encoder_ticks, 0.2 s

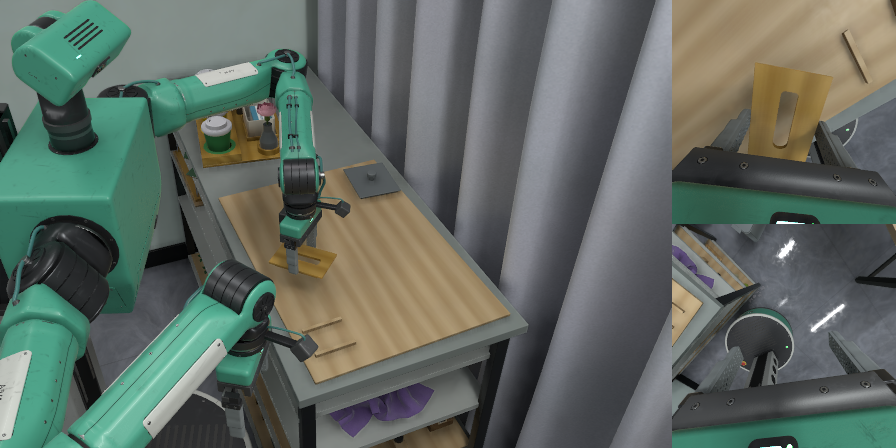R joints 122 85 -102 136 -74 102 -114, 356 -374 259, -1 0 -100, -23 -97 0, 110. L joints 87 39 -97 126 82 -84 63, 431 116 96, 1 -1 -100, -43 -90 0, 81. Torso joints 626. Base. Camera 450 -998 1080, 4 78 -63, 100 -4 1
3434,3018,882,3597,1209,3203,746,110,3033,2491,946,3486,2980,1093,2759,81,626,0,0,2048

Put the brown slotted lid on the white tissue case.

3434,3018,882,3597,1209,3203,746,110,3043,2598,948,3542,2988,1086,2655,77,626,0,0,2048
